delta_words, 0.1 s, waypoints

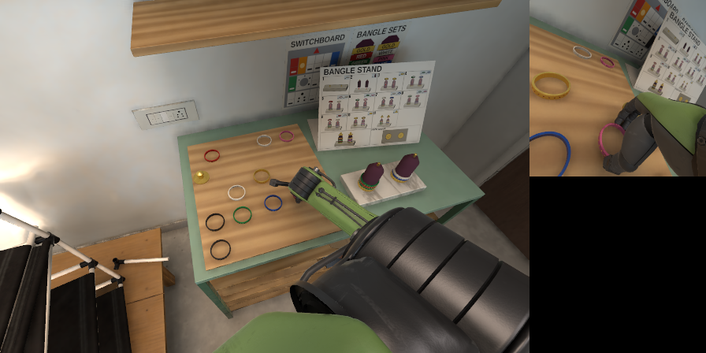R 121 680 446, 0 100 1, 33 -1 94, 55, tips 15 13 125, 21 83 126, 4 83 125, -13 79 122. Base. Head -37 53. Camera 707, 0 80 60, 100 0 0

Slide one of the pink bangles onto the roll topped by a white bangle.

R right 50 up 42 away 14 tipaway 7 cw 2 tipright 3 close 15t501506500i500496499m500497499r500498500 B500500500 E502500
